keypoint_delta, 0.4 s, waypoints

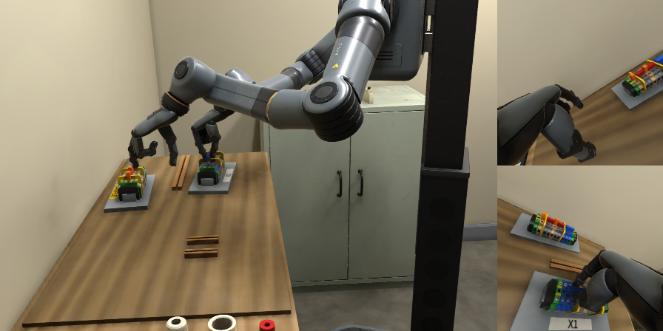R -136 443 1402, 4 100 -1, -90 4 44, 0, tips 17 32 124, 24 54 126, 6 44 67, -13 41 59. L -237 373 1131, -1 100 0, 99 1 15, 46, tips 16 -3 123, 27 -89 125, 6 -44 74, -13 -40 66. Base. Camera 546, -1 33 94, 100 5 0

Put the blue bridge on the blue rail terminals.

R498507501502500499502500499t502505499i499494498m500500500r500500500 L500500500504500500495500499t500500500i500500500m500500500r500500500 B500500500
